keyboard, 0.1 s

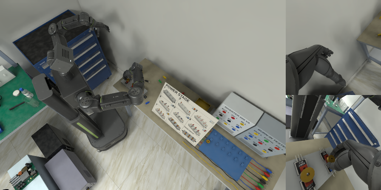R -206 1139 766, 0 100 0, -97 0 24, 21, tips 13 22 105, 17 57 105, 4 54 105, -11 54 102, -23 56 92. L -390 899 1078, 0 100 0, -84 0 -55, 81, tips 13 10 103, 18 -89 104, 3 -90 105, -11 -90 102, -24 -88 86. Base. Camera 1211, -6 88 47, 100 7 0

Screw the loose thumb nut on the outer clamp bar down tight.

R> e9 index 0 -1 1 middle 0 2 0
